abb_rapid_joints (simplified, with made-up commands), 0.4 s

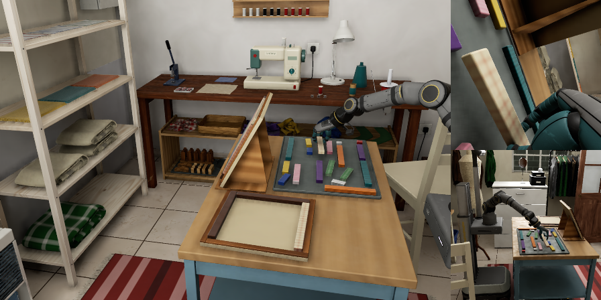R joints 62 52 24 68 4 22 -69, 500 -440 55, 6 -41 -91, 100 6 4, 10, tips 13 23 104, 13 54 105, 6 37 56. Torso joints 468. Base. Camera 536 1145 702, 21 -89 -40, -98 -21 -3
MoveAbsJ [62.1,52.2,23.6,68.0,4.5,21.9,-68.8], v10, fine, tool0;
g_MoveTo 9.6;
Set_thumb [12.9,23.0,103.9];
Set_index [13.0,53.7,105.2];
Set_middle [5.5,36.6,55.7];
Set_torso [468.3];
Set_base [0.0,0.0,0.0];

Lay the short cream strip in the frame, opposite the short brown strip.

MoveAbsJ [74.1,41.6,41.7,93.0,7.8,14.8,-80.8], v300, fine, tool0;
g_MoveTo 0.0;
Set_thumb [13.9,36.3,100.2];
Set_index [14.8,41.3,101.5];
Set_middle [5.5,36.6,53.7];
Set_base [0.1,-0.1,0.0];
